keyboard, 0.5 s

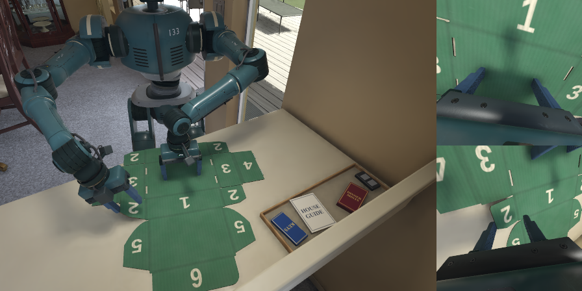R -233 593 420, 35 93 8, 91 -36 20, 58. L -101 632 569, 0 100 -1, -98 0 -22, 99. Base. Camera 646, 2 66 75, 100 -3 0

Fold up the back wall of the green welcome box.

R> a33 r15 s7 i5 l20 x13
